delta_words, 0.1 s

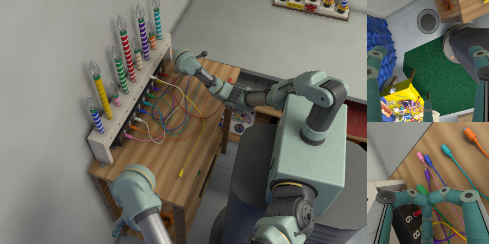R -18 1205 1151, 3 81 59, -5 59 -81, 2, tips 0 -8 129, 9 4 131, -9 3 132. L -123 941 332, 0 100 0, 27 0 96, 142, tips 0 82 147, 71 -41 147, -71 -41 147. Base. Camera 1303, -2 82 58, 100 3 0

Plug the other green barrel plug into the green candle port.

R right 1 up 14 near 22 tipaway 1 ccw 5 tipright 1 close 2t500504498i490496493m511496493 L right 0 B500500500
